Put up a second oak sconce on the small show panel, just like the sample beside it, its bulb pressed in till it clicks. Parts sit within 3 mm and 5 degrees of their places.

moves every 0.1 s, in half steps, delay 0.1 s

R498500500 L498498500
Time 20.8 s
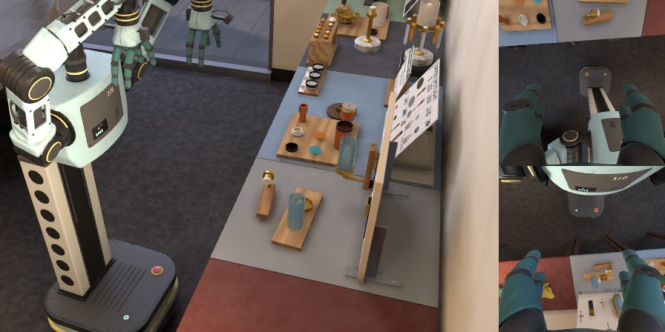C539 R431669563500600500535500594112t519434631i519566631m481566631r481434631e382647515 L473681614500600500465500406112t519566631i519434631m481434631r481566631e440656676

B503501501
B510503504
B521506508
R504500499 L504502499 B532510513
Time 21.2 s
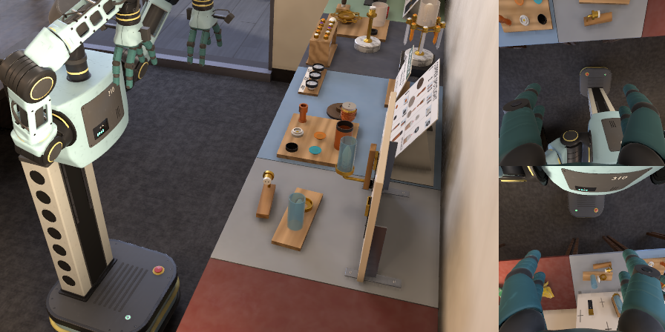C539 R433669563500600500534500594112t519434631i519566631m481566631r481434631e384647515 L474681615500600500466500406112t519566631i519434631m481434631r481566631e442656676

B541513516
B548515519
B554517521
L498500500 B558518523
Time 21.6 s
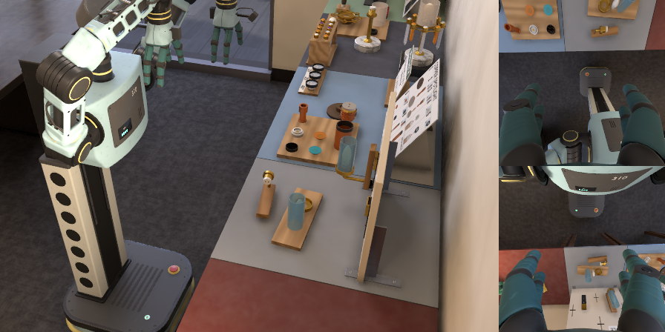C539 R454669565500600500529500596112t519434631i519566631m481566631r481434631e404647515 L492681618500600500471500404112t519566631i519434631m481434631r481566631e454656679

B560519524
B559519523
B556518522
B551516520
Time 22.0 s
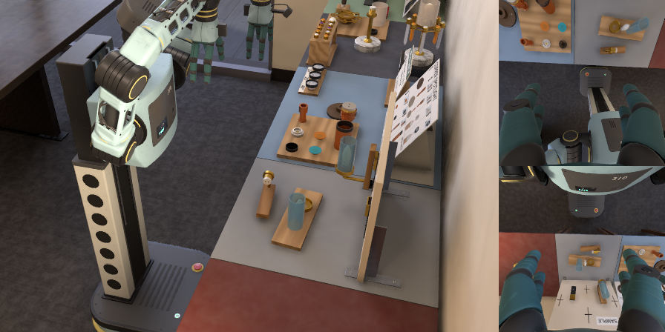C539 R482669570500600500523500597112t519434631i519566631m481566631r481434631e435647516 L517681625500600500477500403112t519566631i519434631m481434631r481566631e474656683

B544514518
B536511514
B526508510
B516504506
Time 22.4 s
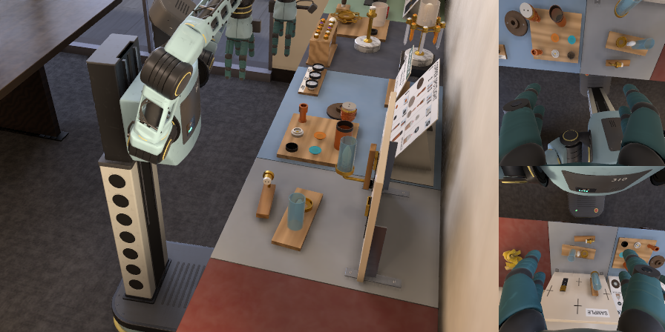C539 R501669575500600500518500598112t519434631i519566631m481566631r481434631e458647519 L533681632500600500481500402112t519566631i519434631m481434631r481566631e489656688

hold
hold
hold
hold
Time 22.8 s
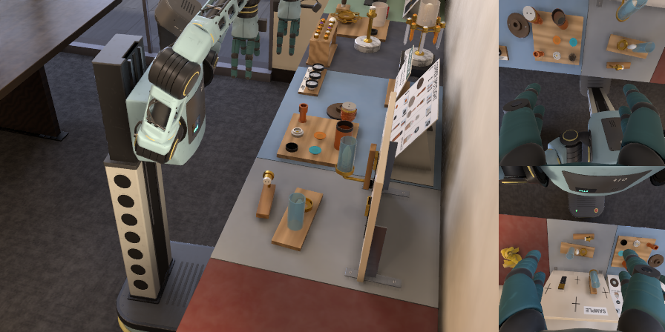C539 R503669575500600500518500598112t519434631i519566631m481566631r481434631e463647519 L535681632500600500482500402112t519566631i519434631m481434631r481566631e492656689

hold
R504510500500496500500 L504510502500492500500e508508506
R500524498500488500500t500506500i500494500m500494500r500506500e517512483 L502522502500480500500t500494500i500506500m500506500r500494500e517518513
R502554494500474500500t500512500i500488500m500488500r500512500e540530460 L506552504500454500500t500488500i500512500m500512500r500488500e525532527
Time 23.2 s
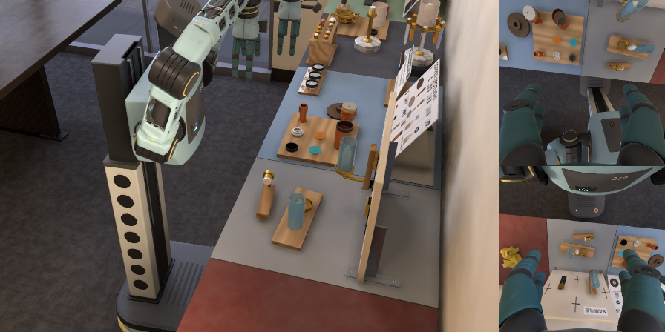C539 R504669575500600500517500598112t519434631i519566631m481566631r481434631e463647519 L535681633500600500483500401112t519566631i519434631m481434631r481566631e493656688

R508586492500460500500t500512500e566550443 L514584507500428500500t500488500i500512500m500512500r500488500e529542535
R518620489500446500500t500511500i500489500m500489500r500511500e569560435 L526618511500402500500t500489500i500511500m500511500r500489500e530550541
R521640487500436500500t500511500i500489500m500489500r500511500e562564437 L533638513500384500500t500489500i500511500m500511500r500489500e530556543
R519652487500430500500t500511500i500489500m500489500r500511500e550564444 L531648515500376500500t500489500i500511500m500511500r500489500e534564541
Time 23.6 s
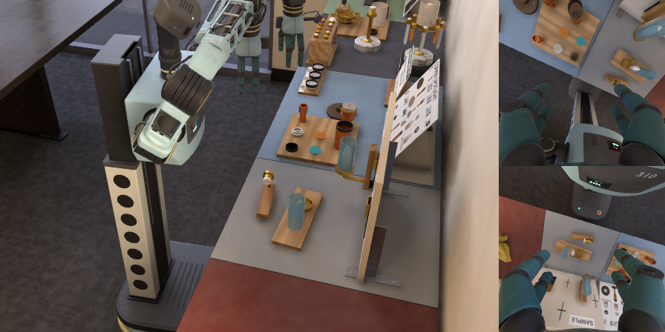C539 R505681574500600499499501600091t519447631i519554631m481554631r481446631e471654512 L538693634500600500516500401091t519553631i519446631m481446631r481554631e497662693

R517654487502428500500t500511500i500489500m500489500r500511500e546564450 L529650515500372500500t500490500i500511500m500511500r500489500e532562537
R515656487502426500500t500510500i500490500m500490500r500510500e544566456 L527650515500370500500t500493500i500511500m500511500r500489500e531564531
R517656485502426500500t500504500i500496500m500496500r500504500e545566464 L529650515500370500500t500497500i500503500m500503500r500497500e529558523
R519656485500428500500t500503500i500496500m500496500r500504500e543568470 L531652513500370498500t500492499i500512499m500512499r500488499e531560519
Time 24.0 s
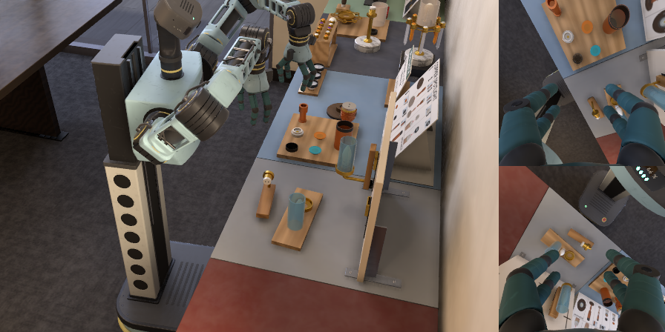C539 R509706572500600500460500592065t519460631i519542632m481542632r481458632e479664503 L543717636499600500577500436067t519541631i519458631m481458631r481542631e502672700

R519656485500428500500i500499500m500499500r500501500e543570476 L531650513500372498500t500500499i500500499m500499500r500500499e533564515
R519656485500428500500t500508499i500489499m500489499r500511499e543572480 L527638513500380498500t500501500i500499500m500499500r500501500e532562511
R519656487500428500500t500501500i500497500m500497500r500503500e541574484 L523620513500396500500e528560509
R519654487500428500500t500508499i500487498m500487498r500513498e540574488 L516586509500424500500i500497500e520544505
